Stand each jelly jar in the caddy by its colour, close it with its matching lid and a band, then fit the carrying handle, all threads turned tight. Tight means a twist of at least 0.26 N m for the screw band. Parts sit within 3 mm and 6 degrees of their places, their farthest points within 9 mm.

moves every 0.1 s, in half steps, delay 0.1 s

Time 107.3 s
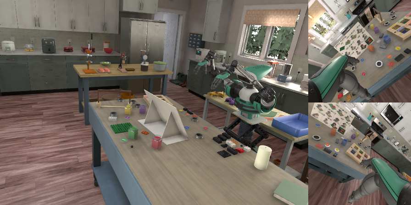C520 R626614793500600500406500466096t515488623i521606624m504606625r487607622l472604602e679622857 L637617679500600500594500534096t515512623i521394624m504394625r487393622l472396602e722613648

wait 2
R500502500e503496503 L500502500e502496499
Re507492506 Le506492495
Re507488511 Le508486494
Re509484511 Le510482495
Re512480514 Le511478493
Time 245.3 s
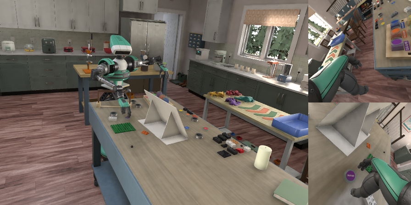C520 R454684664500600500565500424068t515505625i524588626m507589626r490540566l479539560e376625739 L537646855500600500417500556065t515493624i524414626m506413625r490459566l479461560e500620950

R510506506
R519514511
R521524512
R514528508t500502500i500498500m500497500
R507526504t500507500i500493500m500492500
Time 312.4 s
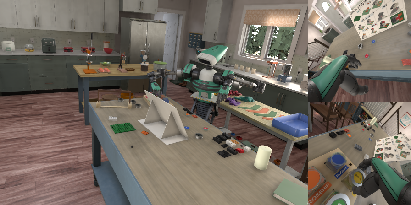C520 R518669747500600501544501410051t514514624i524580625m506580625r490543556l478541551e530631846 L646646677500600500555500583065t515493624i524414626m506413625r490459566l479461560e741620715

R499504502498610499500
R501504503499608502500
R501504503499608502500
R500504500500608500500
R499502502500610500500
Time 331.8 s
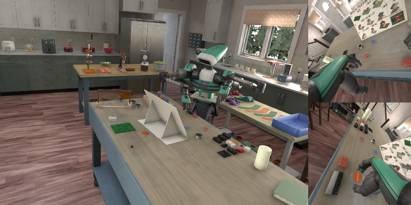C520 R585681710499600500523500403043t515518624i525577626m506576624r490541558l478541553e533632806 L646646677500600500555500583065t515493624i524414626m506413625r490459566l479461560e741620715

R442432573501478498500t502523495m500490498e476468590
R444432574501478498500i498487498r499501499e483470590
R442438577502476501500
R438444580502476501500
R433462584503476499500t503522495r500501500
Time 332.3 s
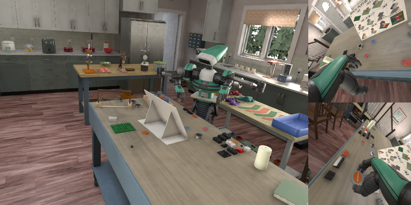C520 R571664729499600499541499409043t515518624i524577625m507576625r490542556l478542551e528625828 L646646677500600500555500583065t515493624i524414626m506413625r490459566l479461560e741619715

R431482587501478498500
R429498591500478500500
R429504591502478501500
R429506591502476501500
R428508590501476498500
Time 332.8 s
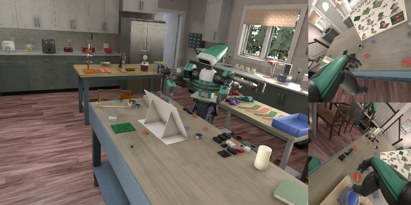C520 R553660751499600499558500419043t516518624i524577626m507575625r490543556l478542551e531623852 L646646677500600500555500583065t515493624i524414626m506413625r490459566l479461560e741619715

R430514589501478498500
R431518587502478501500
R445522572502484501500
R460526549502490501500t501523495
R479520525
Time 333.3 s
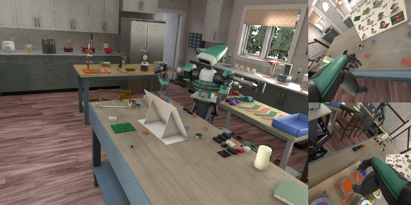C520 R536663772499600498572499431043t516518624i524577626m507575625r490543556l478542551e537621868 L646646677500600500555500583065t515493624i524414626m506413625r490459566l479461560e741619715

R492510509
hold
hold
hold
R500502500501500498500
R501506498
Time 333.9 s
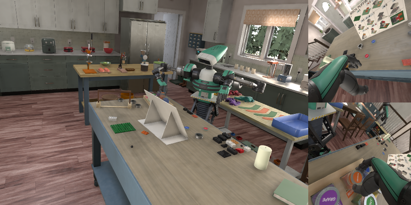C520 R534666775499600499573500432043t515518624i524577626m507576625r490543556l478542551e538621869 L646646677500600500555500583065t515493624i524414626m506413625r490459566l479461560e741619715

R501508498501498498500
R500510500501498498500
R500510500501500498500
R502510501
R502508501
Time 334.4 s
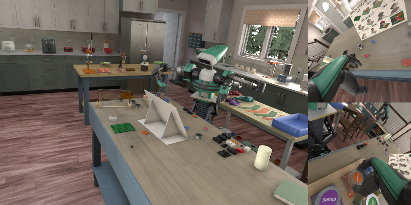C520 R534669775501600500574500432043t515518624i524577626m507576625r490543556l478542551e538621869 L646646677500600500555500583065t515493624i524414626m506413625r490459566l479461560e741619715

R500508500
R500506500
hold
R500500500
hold
hold
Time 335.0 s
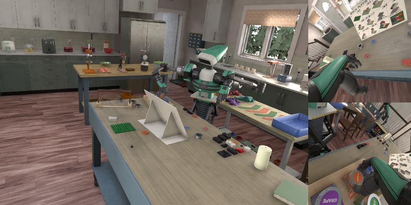C520 R534670775500600500574500432043t515518624i524577626m507576625r490543556l478542551e538621869 L646646677500600500555500583065t515493624i524414626m506413625r490459566l479461560e741619715

hold
R500500500
hold
Rt501513498i499493499m499495499
R500500500500498500500t500501500i500499500m500499500
Rt500499500i500501500m500501500
Rt500499500i500502500m501502500
Rt500499500i500502500m500502500
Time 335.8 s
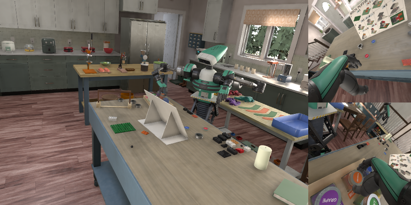C520 R534670775500600500574500433046t515516624i524578626m506576625r490543556l478542551e538621868 L646646677500600500555500583065t515493624i524414626m506413625r490459566l479461560e741619715

Rt500498500i500503500m500503500
Rt500492500i500506500m500507500r500499502l500499501
Rt500494500i500505500m500506500r500499504l501498505
Ri500503500r500497505l500499504
Rr500498506l501498504
Rr500500504l501498503
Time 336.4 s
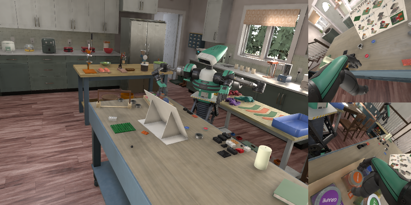C520 R534670775500600500574500433060t515509625i524584626m507584625r490541560l478540555e538621868 L646646677500600500555500583065t515493624i524414626m506413625r490459566l479461560e741619715

Rr500501504l501499503
R500490500r500500502
R500470500r500500502l500500502
R499456497500508500500r500499501
R500460493500524500500t500501500l500500501
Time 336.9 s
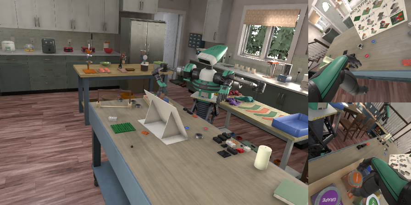C520 R534666775500600500574500433060t515509624i524584626m507584625r490541565l479539559e538621869 L646646677500600500555500583065t515493624i524414626m506413625r490459566l479461560e741619715

R500470488500536500500
R500476484500540500500
R499478481500540500500
R499480478500540500500
R500482477499540502500
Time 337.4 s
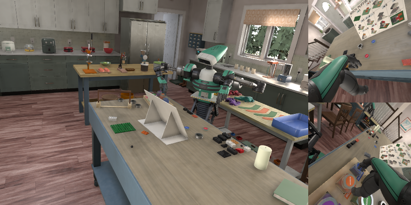C520 R534659771501600500550500413060t515509624i524584626m506584625r490540566l478539559e539619871 L646646677500600500555500583065t515493624i524414626m506413625r490459566l479461560e741619715

R501482475499540502500
R501482475500540500500
R499484474500540500500
R498484476500538500500
R499484474500540500500
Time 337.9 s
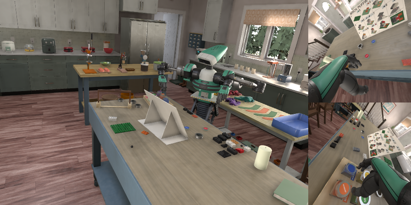C520 R534655766500600500520500402060t515509624i524584626m506584625r490540566l478539559e539619871 L646646677500600500555500583065t515493624i524414626m506413625r490459566l479461560e741619715

R501484475500540500500
R499484474499540502500
R499484474499540502500
R499484474500540500500
R499484474500540500500
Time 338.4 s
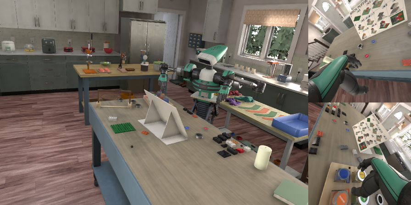C520 R533651759500600500485500401060t515509624i524584626m506584625r490540566l478539559e536620866 L646646677500600500555500583065t515493624i524414626m506413625r490459566l479461560e741619715

R499486474500540500500
R501486475500540500500
R501484475500540500500
R500486479499532502500
R500492488
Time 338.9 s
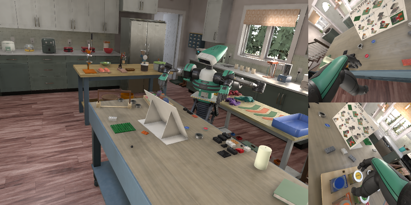C520 R533647752500600500451500413060t515509624i524584626m506584625r490540566l478539559e532622856 L646646677500600500555500583065t515493624i524414626m506413625r490459566l479461560e741619715

R499498497500504500500e499494495
hold
hold
hold
hold
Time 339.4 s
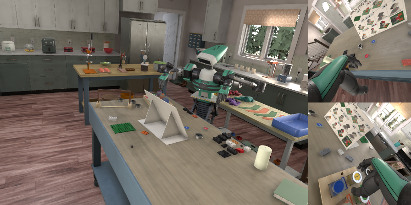C520 R533646751500600500445500417060t515509624i524584626m506584625r490540566l478539559e531622853 L646646677500600500555500583065t515493624i524414626m506413625r490459566l479461560e741619715

hold
B500500492
B499501478
B498503461
B497504446
B497504435
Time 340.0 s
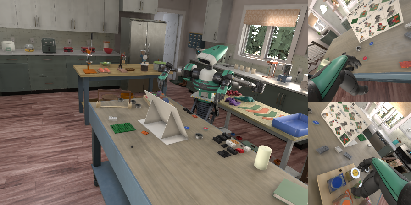C520 R530646760500600500439500421060t515509624i524584626m506584625r490540566l478539559e537622864 L637646678500600500562500579065t515493624i524414626m506413625r490459566l479461560e733619707

B497504429
R500500500 B497504428
B497504431
B497504439
B497503452
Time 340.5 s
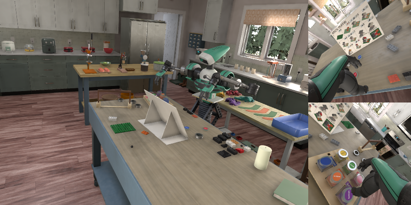C520 R525646788500600499423500436060t515509624i524584626m506584625r490540566l478539559e553622886 L611646684500600500578500563065t515493624i524414626m506413625r490459566l479461560e713619692

B498502468
B499501485
hold
hold
hold
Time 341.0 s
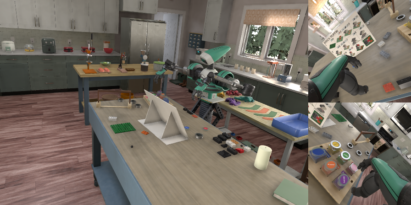C520 R525646801500600499417500445060t515509624i524584626m506584625r490540566l478539559e563622896 L600646689500600500584500555065t515493624i524414626m506413625r490459566l479461560e703619687

hold
hold
B501499496
B502496483
B504492466
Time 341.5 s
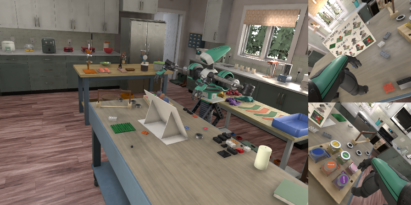C520 R525646802500600500416500445060t515509624i524584626m506584625r490540566l478539559e563622896 L599646689500600500584500554065t515493624i524414626m506413625r490459566l479461560e702619687

B505489455
B505490459
B504494474
hold
hold
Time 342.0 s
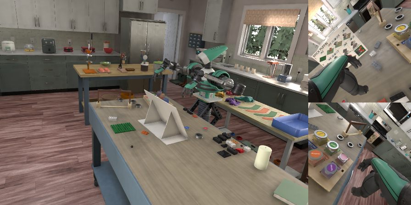C520 R520647821500600499410500455060t515509624i524584626m506584625r490540566l478539559e571622909 L581646700500600500590500544065t515493624i524414626m506413625r490459566l479461560e683619684

hold
hold
hold
hold
hold
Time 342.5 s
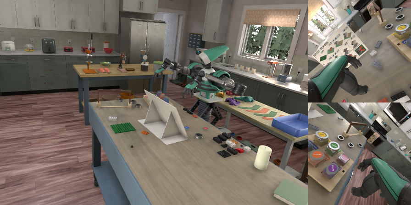C520 R521646820500600500411500455060t515509624i524584626m506584625r490540566l478539559e571622909 L582646699500600500590500544065t515493624i524414626m506413625r490459566l479461560e683619684

hold
hold
E510500
E534500
E568500
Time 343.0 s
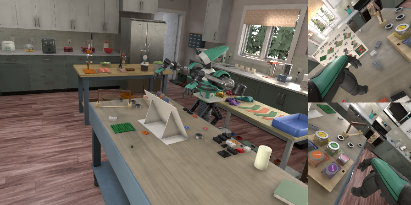C520 R521646819500600500411500455060t515509624i524584626m506584625r490540566l478539559e571622909 L582646699500600500590500544065t515493624i524414626m506413625r490459566l479461560e683619684

E601500
E623500
E630500
E619500
E591500
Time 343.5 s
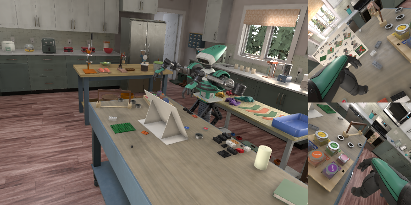C520 R521646819500600500411500455060t515509624i524584626m506584625r490540566l478539559e571622909 L582646699500600500590500544065t515493624i524414626m506413625r490459566l479461560e683619684

E555500
hold
hold
hold
hold
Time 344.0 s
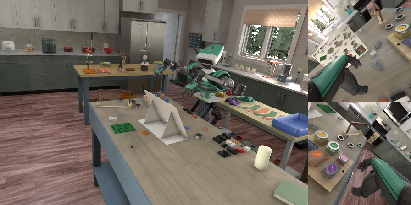C520 R521646819500600500411500455060t515509624i524584626m506584625r490540566l478539559e571622909 L582646699500600500590500544065t515493624i524414626m506413625r490459566l479461560e683619684

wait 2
L499508482500496500500t500502500i500498499m500498500
L495520460500492500500
L491532433500488500500t500501500i500498500
L490540415500486500500
L489546405500482500500
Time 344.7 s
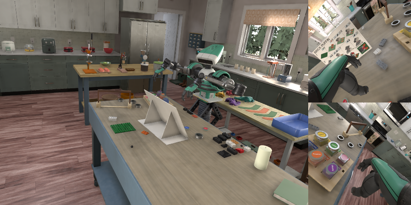C520 R521646819500600500411500455060t515509624i524584626m506584625r490540566l478539559e571622909 L580651690500600500587500549068t515495624i524411625m506412625r490459566l479461560e684620684

L487546404499482501500
L487546404499482501500
L489546405499482501500
L489546405497482500500
L486546405497482500500
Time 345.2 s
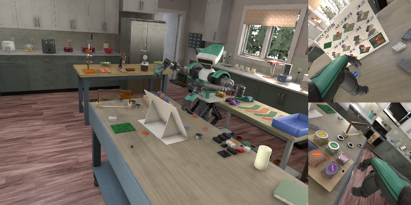C520 R521646819500600500411500455060t515509624i524584626m506584625r490540566l478539559e571622909 L577663665500600501578500562068t515495624i524411626m506412625r490459566l479461560e682623684

L487546404499482501500
L487548406499482501500
L487554415499482501500e465508498
L488560428497484500500
L492554452497488500500
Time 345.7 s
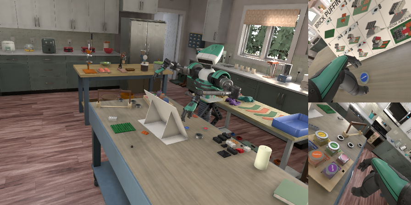C520 R521646819500600500411500455060t515509624i524584626m506584625r490540566l478539559e571622909 L574676642500600501568500574068t515495624i524411626m506412625r490459566l479461560e674626683

L496546476
L499526493
hold
hold
hold
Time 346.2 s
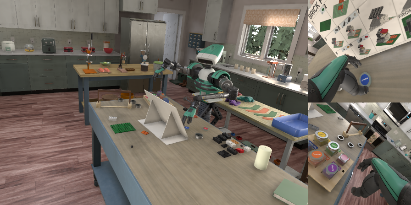C520 R521646819500600500411500455060t515509624i524584626m506584625r490540566l478539559e571622909 L573684637500600500565500576068t515495624i524411626m506412625r490459566l479461560e670628683

hold
L497500500
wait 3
L501500501
L506504503
L508506503
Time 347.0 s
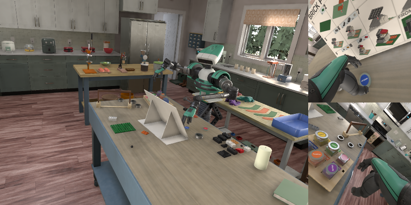C520 R521646819500600500411500455060t515509624i524584626m506584625r490540566l478539559e571622909 L573684637500600500565500576068t515495624i524411626m506412625r490459566l479461560e670628683

L508508503
L508508503
L508510503
L507510502
L503510500
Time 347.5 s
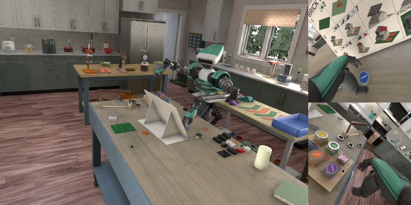C520 R521646819500600500411500455060t515509624i524584626m506584625r490540566l478539559e571622909 L575686638500600500565500576068t515495624i524411626m506412625r490459566l479461560e672628683

L500510500
L500510500
L501512501
L501512501
L500512500
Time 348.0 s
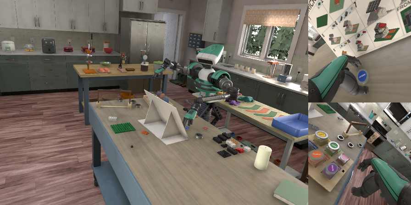C520 R521646819500600500411500455060t515509624i524584626m506584625r490540566l478539559e571622909 L575689638500600500565500576068t515495624i524411626m506412625r490459566l479461560e672629683

L500510500
L500510500
L500510500
L500500500
hold
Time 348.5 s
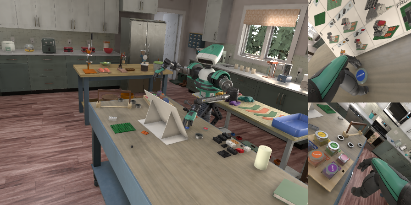C520 R521646820500600499411500455060t515509624i524584626m506584625r490540566l478539559e571622909 L575691638500600499565501576068t515495624i524412626m506412625r490459566l479461560e672629683

hold
hold
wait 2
Lt500497500i500502500m500503500
L500498500t500491500i500508500m500509500
Lt500488500i500511500m500512500
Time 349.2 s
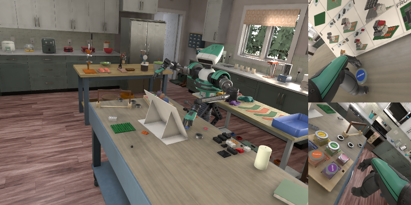C520 R521646819500600500411500455060t515509624i524584626m506584625r490540566l478539559e571622909 L575691638500600499565500576067t515494624i524412626m506412625r490459566l479461560e672629683

Lt500489500i500511500m500511500
Lt500498500i500501500m500501500
Lt500490498i499503499m500504499r500500498l500500498
Lt501480496i499508498m500509497r500500497l501500497
Lt502476495i499511498m500513497
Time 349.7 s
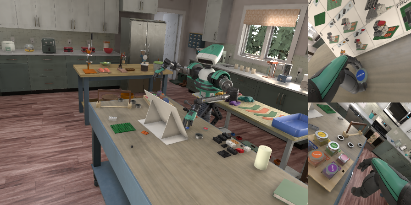C520 R521646819500600500411500455060t515509624i524584626m506584625r490540566l478539559e571622909 L575691638500600500565500576047t515484624i524422626m506421625r490459565l479461559e672629683

Lr500500497l501499497
Lt501476494i499513498m500515496r500500497
Ll500500498
Lt501475494r500500497l500500498
hold
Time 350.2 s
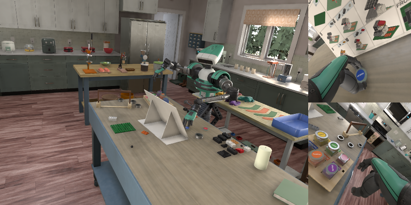C520 R521646819500600500411500455060t515509624i524584626m506584625r490540566l478539559e571622909 L575691638500600500565500576043t515482624i524424625m506423625r490460561l479460555e672629683

L500494503i498511498r500499497l500499498
L498476507
L494458520
L485446548500502500500t502475494r499499498l500499499
L478442575500504500500
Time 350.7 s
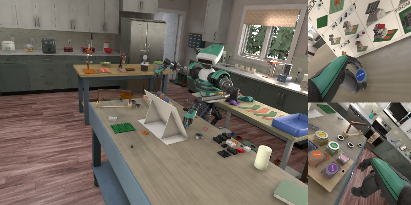C520 R521646819500600500411500455060t515509624i524584626m506584625r490540566l478539559e571622909 L575687639500600500565500576043t515482624i523424625m506423625r490459557l479459552e672628683

L473440590501506499500
L472442594501506499500
L472444594501506499500
L472446594500506500500
L472446594500506500500e472484500
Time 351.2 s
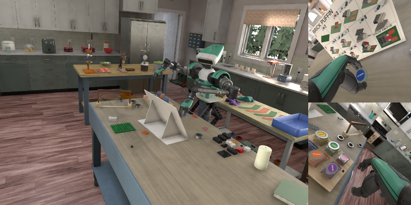C520 R521646819500600500411500455060t515509624i524584626m506584625r490540566l478539559e571622909 L569672661500600499568500573043t515482624i523424625m506423625r490458556l478458551e671626683

L470446596500506500500
L470450596501506499500
L470460599500506497500
L469474603500506497500
L467488607500506500500
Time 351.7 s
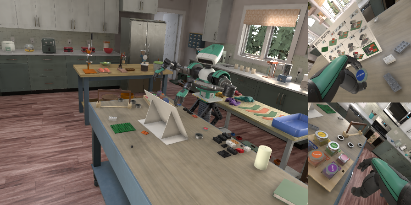C520 R521646819500600500411500455060t515509624i524584626m506584625r490540566l478539559e571621909 L561659688501600499572500569043t515482624i523424625m506423625r490458556l478458551e659623684

L467496607500506500500e438492513
L469498606500506500500
L469500608500506500500
L469502608500506500500
L467504607500506500500
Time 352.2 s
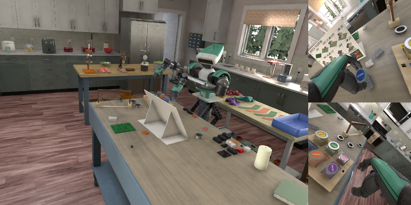C520 R521646819500600500411500455060t515509624i524584626m506584625r490540566l478539559e571621909 L553658713500600499575501566043t515482624i523424625m506423625r490458556l478458551e646623687

L469506606e422498540
L470510607500506497500e423496544
L469510606499506499500e426498550
L469512603500506500500e430502554
L473516596e438504554
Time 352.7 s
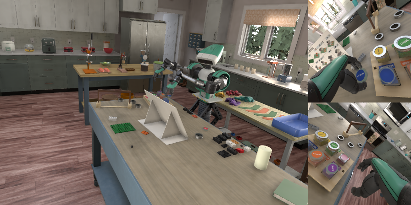C520 R521646819500600500411500455060t515509624i524584626m506584625r490540566l478539559e571622909 L544660743501600498578500562043t515482624i523424625m506423625r490458556l478458551e622623701

L481522572500504500500
L487520546
L494514520
L500504506
hold
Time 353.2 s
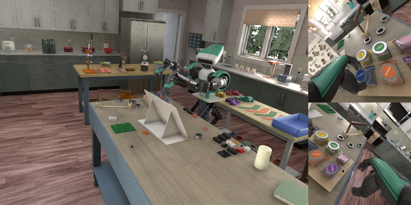C520 R521646819500600500411500455060t515509624i524584626m506584625r490540566l478539559e571622909 L540665757502600498580500560043t515482624i523424625m506423625r490458556l478458551e615624707

hold
hold
hold
L499502499
L500506494
L502508493501500501500
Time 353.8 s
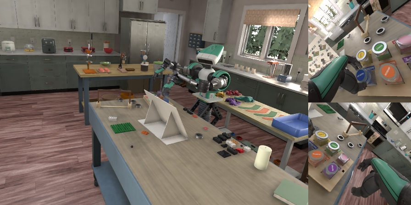C520 R521646819500600500411500455060t515509624i524584626m506584625r490540566l478539559e571622909 L540665757501600498580500560043t515482624i523424625m506423625r490458556l478458551e616624707

L503508494
L501508496
L500510497500498500500
L500510500
L500512500
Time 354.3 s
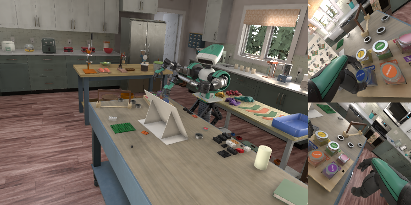C520 R521646819500600500411500455060t515509624i524584626m506584625r490540566l478539559e571622909 L541667755501600499580500561043t515482624i523424625m506423625r490458556l478458551e617626706

L500510500
L500510500
L500506500
hold
L500500500t501475494i500511499m499515496r500499500l500500499
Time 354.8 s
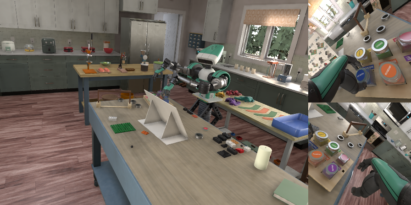C520 R521646819500600500411500455060t515509624i524584626m506584625r490540566l478539559e571622909 L540669756500600499579500561043t515482624i523424625m506423625r490458556l478458551e617627706

hold
hold
hold
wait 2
L501500499t501481496i499508499m500511498
L501500499500498500500t500493499i500503499m500504499
